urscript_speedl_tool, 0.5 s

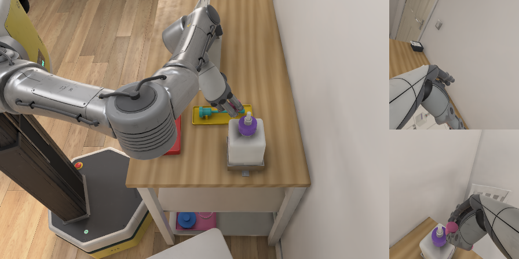R 61 646 548, 43 90 12, 27 0 -96, 21, tips 15 31 134, 27 68 135, 7 68 135, -11 47 60. L -101 478 1022, 73 34 -59, -56 -19 -81, 104, tips 9 10 133, 25 -112 135, 7 -113 135, -11 -113 131. Base. Camera 927, -6 81 58, 100 8 0

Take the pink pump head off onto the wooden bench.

speedl(in_tool([-0.158, 0.003, 0.128, -0.12, 0.00, 0.23]), a=5) # right
rq_move(239) # right
set_thumb([0.000, 0.000, 0.000]) # right
set_index([0.000, 0.000, 0.000]) # right
set_middle([0.000, 0.000, 0.000]) # right
set_ring([0.000, 0.000, 0.000]) # right
speedl(in_tool([-0.001, -0.001, -0.001, 0.00, 0.00, 0.00]), a=5) # left
rq_move(0) # left
set_thumb([0.000, 0.000, 0.000]) # left
set_index([0.000, 0.000, 0.000]) # left
set_middle([0.000, 0.000, 0.000]) # left
set_ring([0.000, 0.000, 0.000]) # left
set_base([0.000, 0.000, 0.000])
